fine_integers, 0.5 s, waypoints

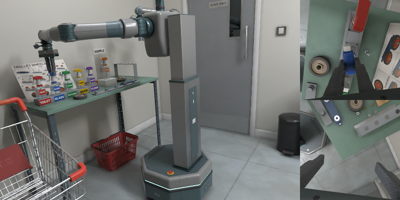R 512 -328 1217, 0 0 -100, 79 -61 0, 125. L 613 569 1034, 0 0 -100, 94 33 0, 23. Base. Camera -887 1410 1222, 59 -76 -26, -80 -60 -8
51172,-32777,121705,-28172,-13889,-34,12543,61337,56946,103429,18162,25577,-16,2283,0,0,0

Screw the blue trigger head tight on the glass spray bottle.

51167,-32775,121713,-28157,-13883,-45,12543,61356,57006,103386,29929,9623,21,0,2,-1,-3
